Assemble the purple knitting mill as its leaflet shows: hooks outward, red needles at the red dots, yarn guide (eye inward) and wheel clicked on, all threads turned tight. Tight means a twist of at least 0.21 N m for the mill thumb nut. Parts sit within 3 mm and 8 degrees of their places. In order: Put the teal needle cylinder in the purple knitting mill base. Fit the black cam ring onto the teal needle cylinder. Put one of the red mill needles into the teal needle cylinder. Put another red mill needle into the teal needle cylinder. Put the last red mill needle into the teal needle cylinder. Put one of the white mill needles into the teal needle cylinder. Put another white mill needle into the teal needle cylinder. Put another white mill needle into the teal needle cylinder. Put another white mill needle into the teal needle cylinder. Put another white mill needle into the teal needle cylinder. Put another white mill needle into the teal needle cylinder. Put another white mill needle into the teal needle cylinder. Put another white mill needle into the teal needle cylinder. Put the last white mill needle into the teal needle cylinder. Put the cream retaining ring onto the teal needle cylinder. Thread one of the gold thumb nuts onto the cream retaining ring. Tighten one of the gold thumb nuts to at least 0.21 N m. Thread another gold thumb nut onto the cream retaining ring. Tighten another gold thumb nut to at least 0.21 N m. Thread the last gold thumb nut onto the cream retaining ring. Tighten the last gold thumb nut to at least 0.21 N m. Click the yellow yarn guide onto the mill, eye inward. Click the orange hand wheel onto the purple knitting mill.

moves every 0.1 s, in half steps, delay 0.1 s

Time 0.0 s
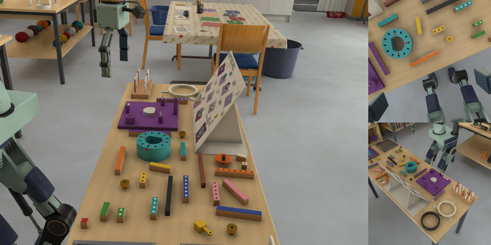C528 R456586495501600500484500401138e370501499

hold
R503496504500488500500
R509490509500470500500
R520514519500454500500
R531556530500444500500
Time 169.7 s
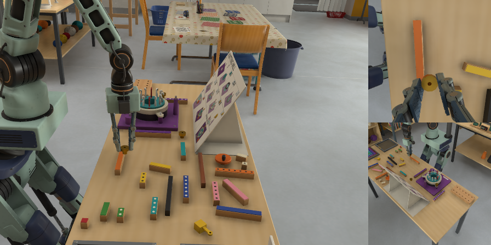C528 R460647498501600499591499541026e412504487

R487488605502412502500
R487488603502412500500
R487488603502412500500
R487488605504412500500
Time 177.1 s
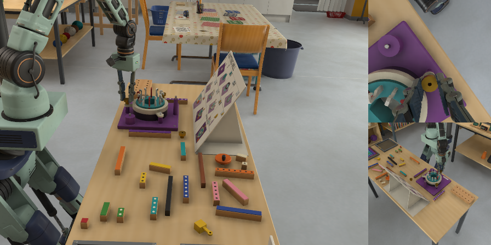C528 R448649590500600501407500536025e416515539

R504502498498500498510
R504502498498500498508
hold
R498502500500498500500
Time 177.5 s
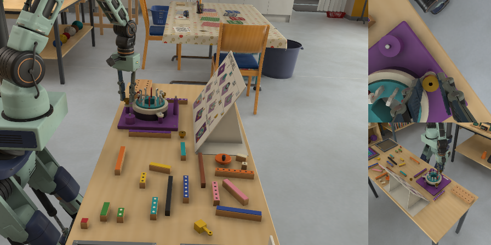C528 R449649590501600500407500536033e416515539

R498500500500492500500
R498500500500456500500e496498503
R500500502500416500500
R500500502500398500500
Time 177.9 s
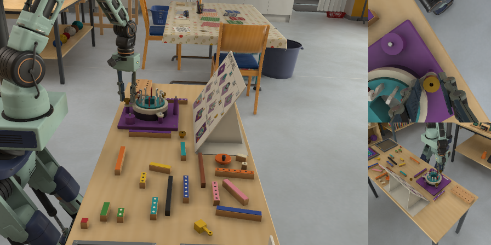C528 R449649590501600500401500515033e417515539

R500500500500396500500
R498500500500396500500
R498500500500394500500
R500502500500394502500
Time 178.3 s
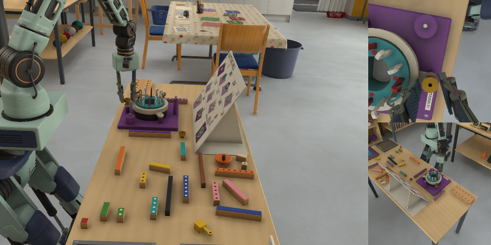C528 R448649590501600501426501433033e421515535

R500502500500396502500
R500500500500398500500
R500500500500396500500
R500500500500396500500e533510478
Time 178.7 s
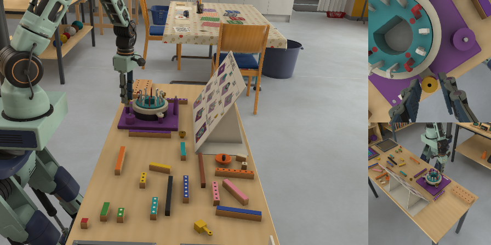C528 R448649590501600501485501401033e427517532

R500500500500396500500
R500500500500396500500
R500500502500394500500
R500500500500396500500
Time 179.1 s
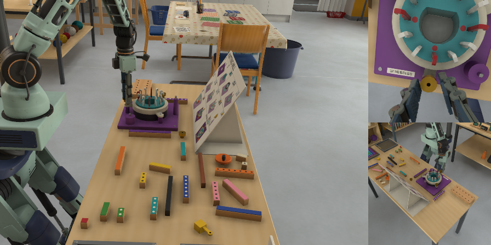C528 R449649590501600501567500426033e433519527

R500502498498396502500
R498500500500394500500
R500500502500396500500e537520476
R500500500500396500500
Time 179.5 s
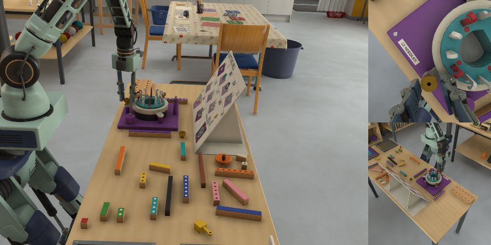C528 R448649590501600501599499486033e440522523

R500502500500396500500
R498502500500396500500
R498500500500396500500
R500500500500394500500
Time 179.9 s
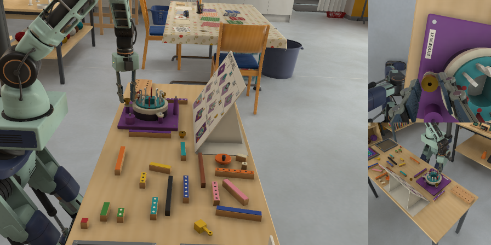C528 R448649590501600501580499560033e447527519

R500500500500396500500e535532480
R500500500498398500500
R500500500500396500500
R500502500500396500500
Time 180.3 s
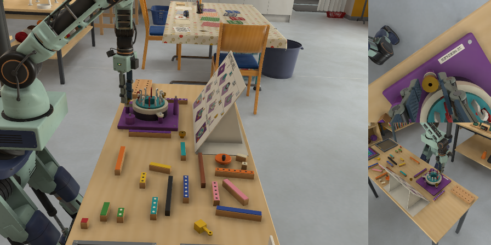C528 R448649590501600500514500599033e454534515

R500502500500396500500e530536484
R500500502500396500500
R498500502500396500500
R498500500500398500500e526536489
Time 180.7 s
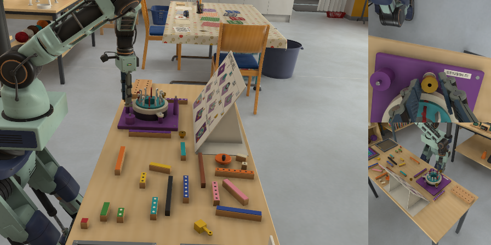C528 R448649590501600501432500574033e460541511

R500500500500404500500
R502500500500438500500
R500502500
hold
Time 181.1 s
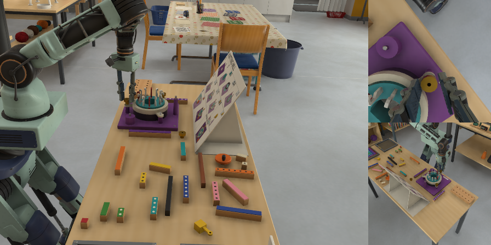C528 R448649590501600501407500536033e463546510

hold
R500500500500500500484
hold
hold
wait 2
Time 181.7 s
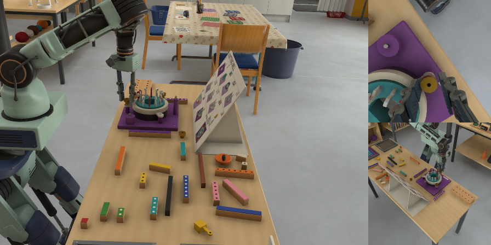C528 R448649590501600501407500535031e463546510

hold
hold
hold
R498498500500508500500
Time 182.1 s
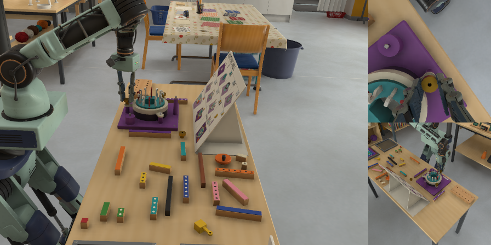C528 R449649590501600501407501536025e463546510

R498498500500544500500
R498498500500582500500
R498500500500602500500e480472512
R498500500500606500500
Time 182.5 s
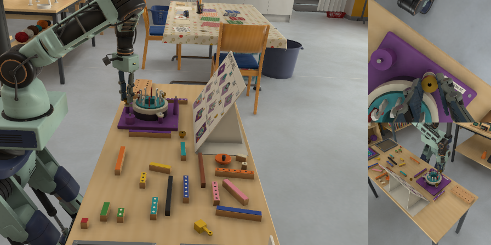C528 R449650590501600501436500577025e460541512

R498500500500606500500
R498500500500606500500
R498500500500604500500
R498500500500604500500e472472515
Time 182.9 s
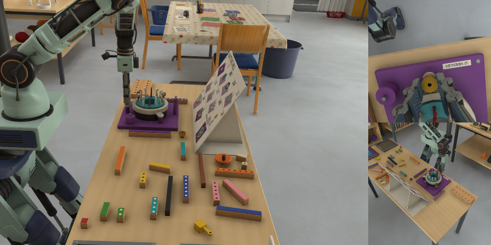C528 R448650590501600500510499600025e454533515

R498500500500604500500
R498500500500604500500
R498500500500606500500
R498500500500606500500
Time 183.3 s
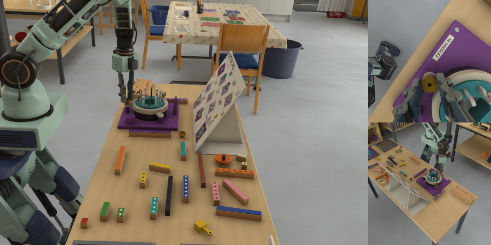C528 R448650590500600501583499556025e447528519

R498500498500604500500e470476518
R498500498500604500500
R498500498500604500500
R498500498500604500500
